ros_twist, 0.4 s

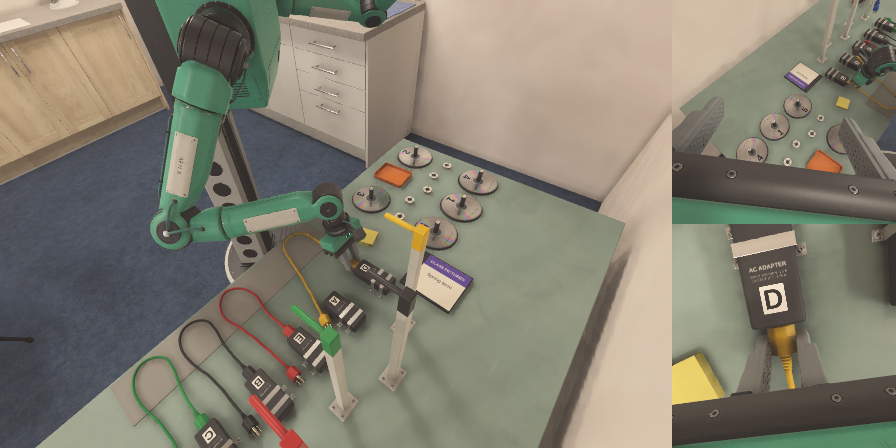R 341 -453 17, 24 -20 -95, -64 -77 0, 23. L 624 -19 537, 3 -83 -56, -98 8 -18, 110. Camera 349 -961 741, -6 67 -74, 100 1 -7

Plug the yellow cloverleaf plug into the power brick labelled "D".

right_twist: {linear: {x: -0.004, y: 0.002, z: 0.000}, angular: {x: 0.00, y: 0.00, z: 0.00}}
right_gripper: {position: 0.044}
left_twist: {linear: {x: -0.003, y: 0.002, z: 0.000}, angular: {x: 0.00, y: 0.00, z: 0.00}}
left_gripper: {position: 0.110}
